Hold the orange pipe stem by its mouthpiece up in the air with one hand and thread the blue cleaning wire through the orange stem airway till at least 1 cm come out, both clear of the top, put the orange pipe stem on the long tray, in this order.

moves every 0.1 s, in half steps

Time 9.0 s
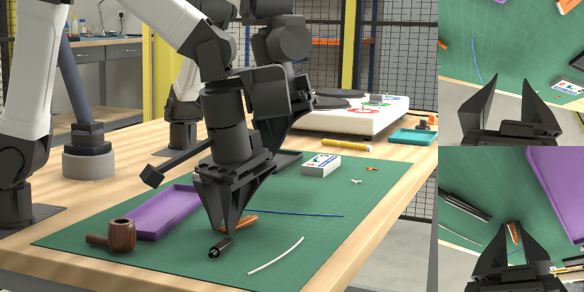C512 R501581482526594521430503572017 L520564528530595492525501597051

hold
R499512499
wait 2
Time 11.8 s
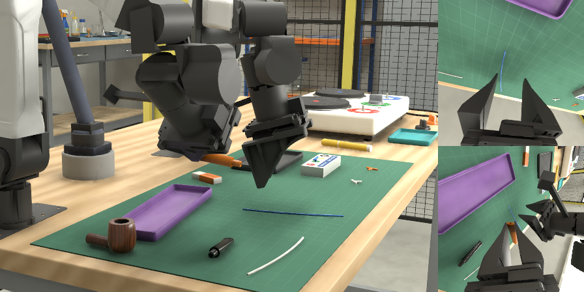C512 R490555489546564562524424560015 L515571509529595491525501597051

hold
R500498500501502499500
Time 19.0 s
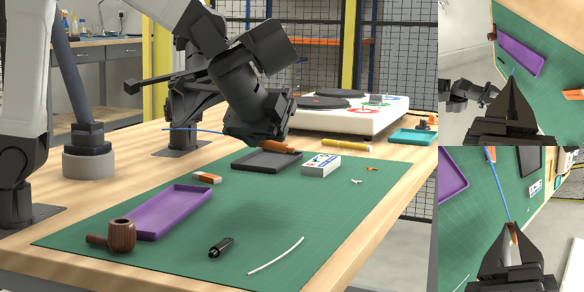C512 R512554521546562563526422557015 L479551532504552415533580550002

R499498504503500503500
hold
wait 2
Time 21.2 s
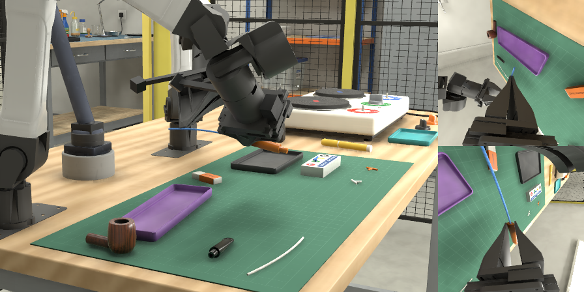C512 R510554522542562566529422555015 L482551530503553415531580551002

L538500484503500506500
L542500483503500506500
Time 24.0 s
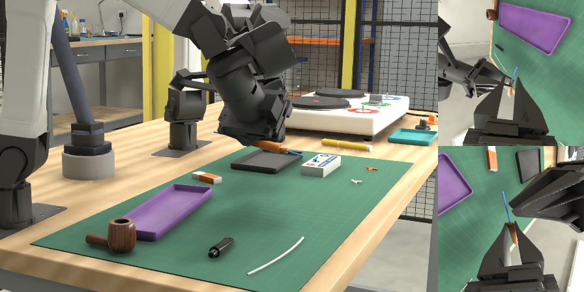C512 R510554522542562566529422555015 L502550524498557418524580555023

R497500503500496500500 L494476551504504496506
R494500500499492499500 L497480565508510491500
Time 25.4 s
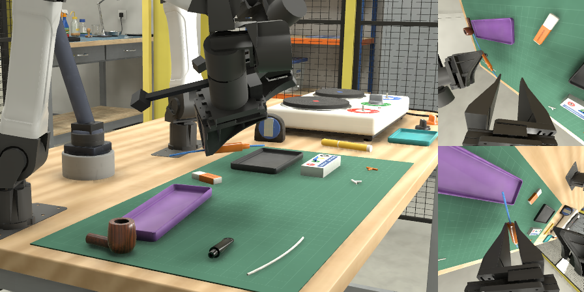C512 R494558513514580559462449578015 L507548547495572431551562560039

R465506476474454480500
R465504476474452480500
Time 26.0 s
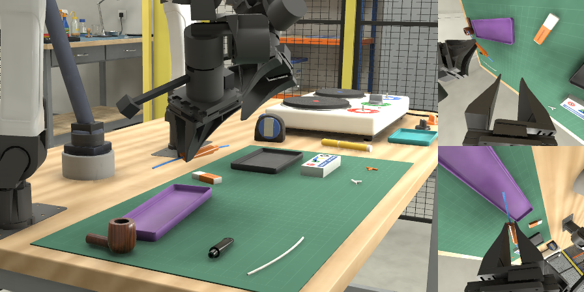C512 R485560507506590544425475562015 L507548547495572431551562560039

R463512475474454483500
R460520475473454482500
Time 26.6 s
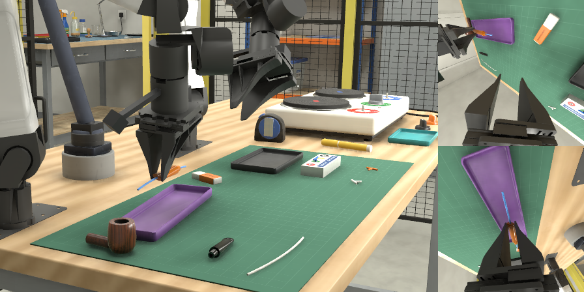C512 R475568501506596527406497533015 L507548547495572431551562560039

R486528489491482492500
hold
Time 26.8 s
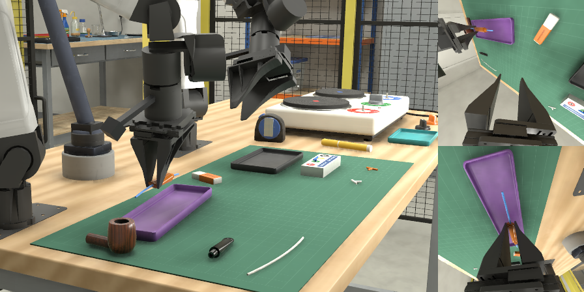C512 R474569500507597525404499530015 L507548547495572431551562560039

R497506497
hold
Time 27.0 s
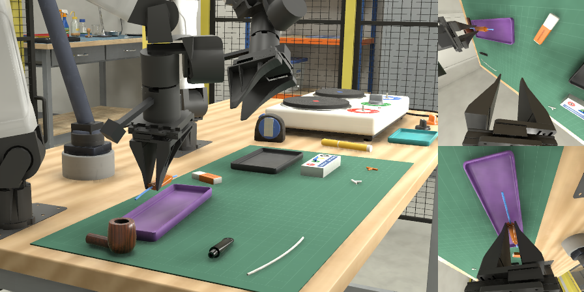C512 R474570500507597525404500528015 L507548547495572431551562560039

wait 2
R506506497
R513514496
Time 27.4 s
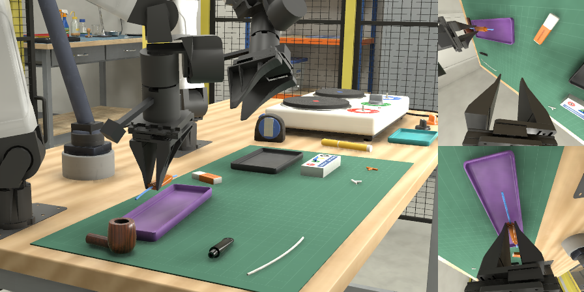C512 R474570500507597525404500528015 L507548547495572431551562560039

R516526496
R517536494499500501500
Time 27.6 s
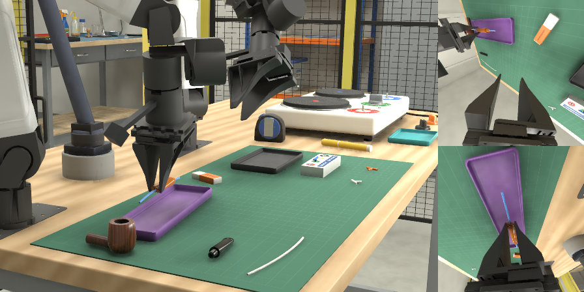C512 R476572500508597525404501528015 L507548547495572430551562560039

R511540494
R507536496
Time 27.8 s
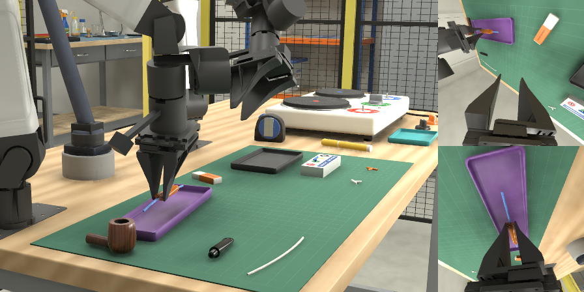C512 R477574499507597525404500528015 L507548547495572430551562560039

R503530497
R500524497
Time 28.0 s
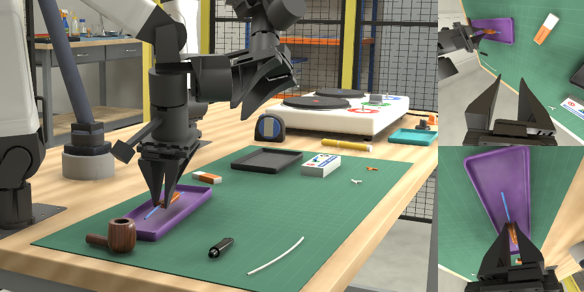C512 R477578499507597525404500528015 L507548547495572430551562560039

R499518499
R499514499
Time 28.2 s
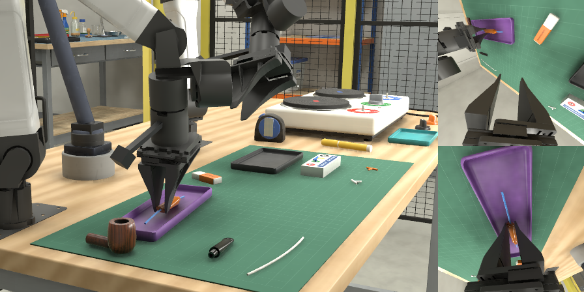C512 R477579499507597525404500528015 L507548547495572430551562560039

hold
hold
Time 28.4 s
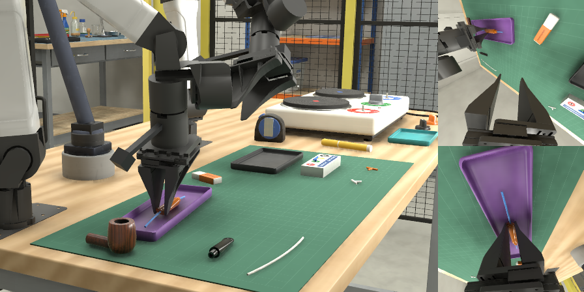C512 R477580499507597525404500528015 L507548547495572430551562560039

hold
R500504497500500500510
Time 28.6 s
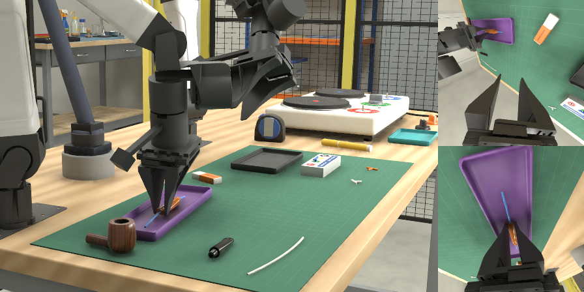C512 R477580499507597525404500528015 L507548547495572430551562560039

R500504497500500500509
hold
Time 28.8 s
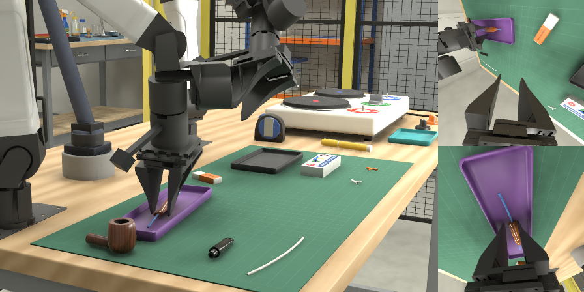C512 R477580499507597525404500528024 L507548547495572430551562560039

hold
R500502500
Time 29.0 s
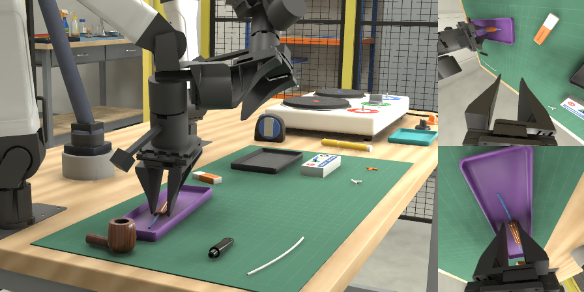C512 R477580499507597525404500528024 L507548547495572430551562560039

R500498500
R500490500500500500503
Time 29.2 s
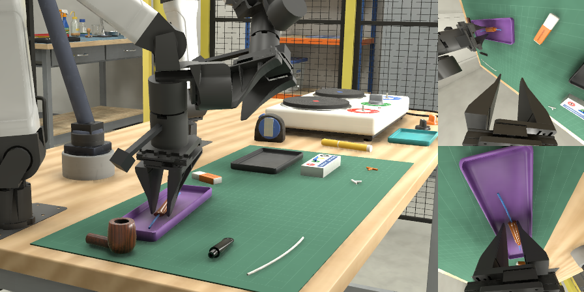C512 R477580499507597525404500528024 L507548547495572430551562560039

R499474499
R497452497499500499507
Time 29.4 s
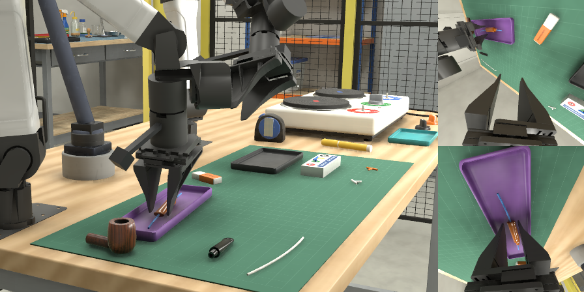C512 R477579499506597524404499528027 L507548547495572430551562560039

R489428497
R479412496499500499508
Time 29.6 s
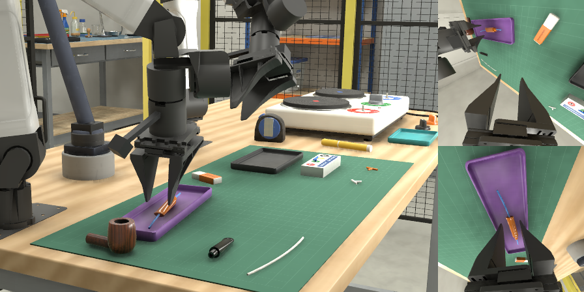C512 R476574499507597524404500528034 L507548547495572430551562560039

R470408496
R466412494500500500503
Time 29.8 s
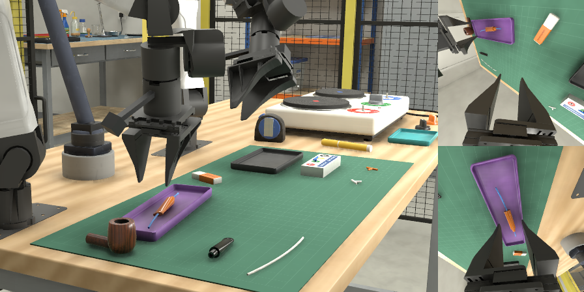C512 R474566498507597524404500527042 L507548547495572430551562560039

R470428496
R477446497
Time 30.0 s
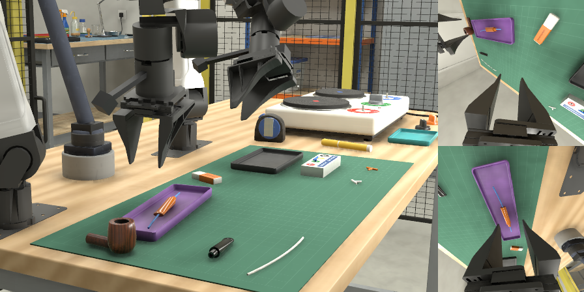C512 R472561498507597524404500528045 L507548547495572430551562560039

R489470497
R496484499
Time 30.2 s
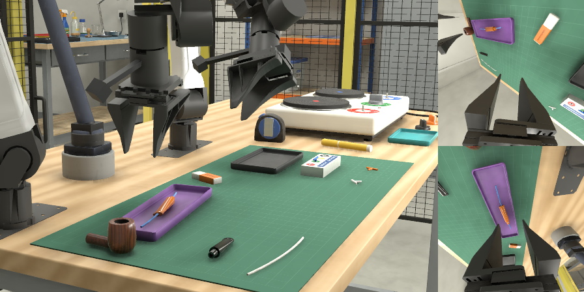C512 R470556498507597524404500528045 L507548547495572430551562560039

hold
hold
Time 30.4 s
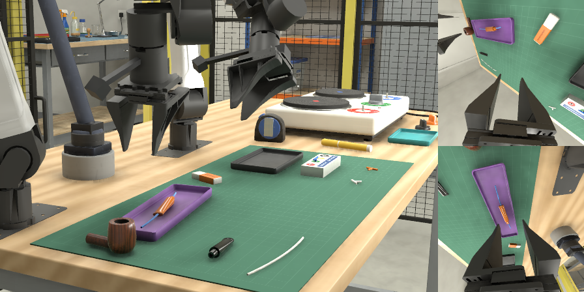C512 R469556498506597524404499528045 L507548547495572430551562560039

hold
hold
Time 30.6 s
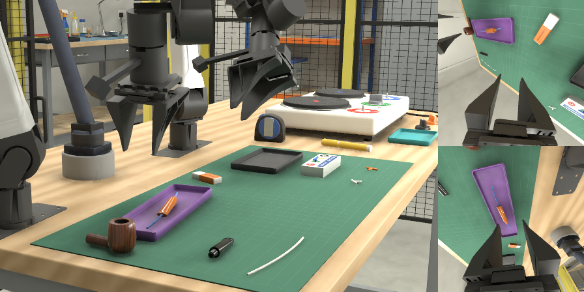C512 R469556498506597524404499528045 L507548547495572430551562560039

hold
hold
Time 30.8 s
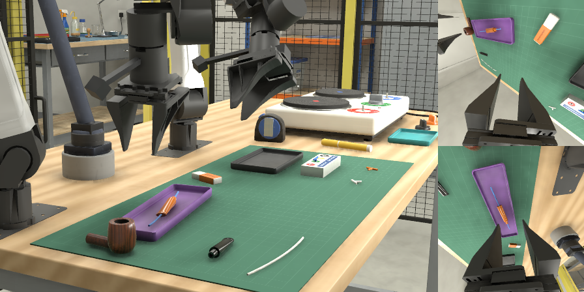C512 R469556498506597524404499528045 L507548547495572430551562560039

hold
hold
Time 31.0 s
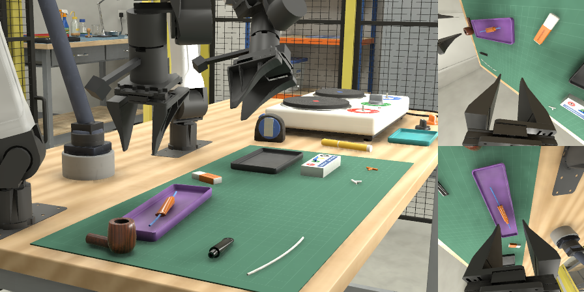C512 R469556498506597524404499528045 L507548547495572430551562560039

hold
hold
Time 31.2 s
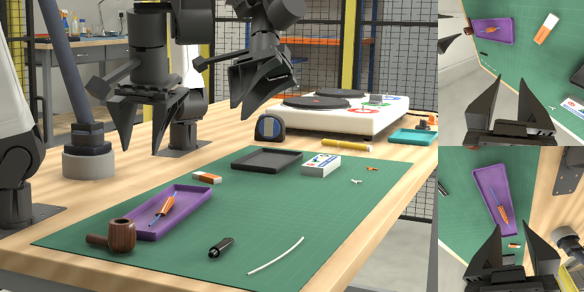C512 R469556498506597524404499528045 L507548547495572430551562560039

hold
hold
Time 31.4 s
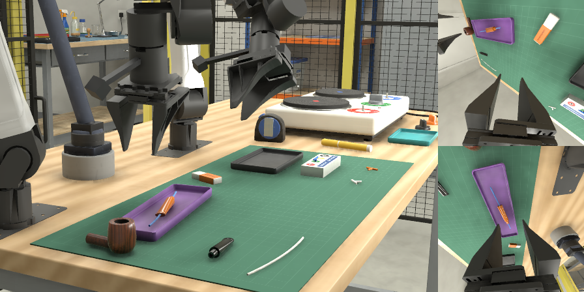C512 R469556498506597524404499528045 L507548547495572430551562560039

hold
hold
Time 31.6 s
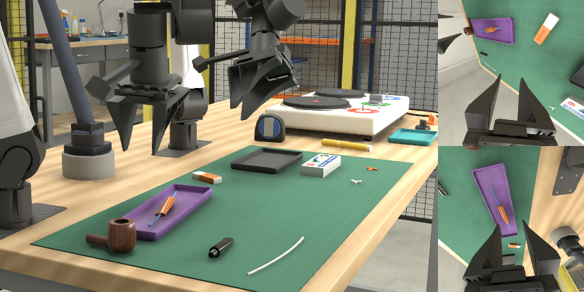C512 R469556498506597524404499528045 L507548547495572430551562560039

hold
hold
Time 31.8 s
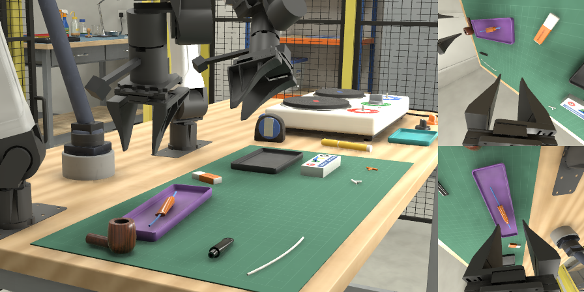C512 R469556498506597524404499528045 L507548547495572430551562560039

done
